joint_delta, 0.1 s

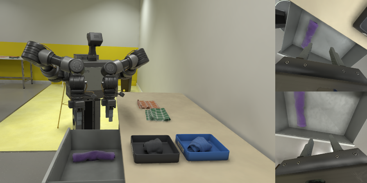R joints 119 27 -119 102 -70 22 -108, 531 -223 958, 0 0 -100, 100 3 0, 53. L joints 113 -6 -109 89 -69 24 90, 491 -32 940, 0 0 -100, 100 -9 0, 59. Torso joints 660. Base. Camera 1662 -484 1385, -86 47 -22, 47 88 5

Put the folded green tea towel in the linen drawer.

R482446509447503509507500 L500529482475495510469500 B500500500
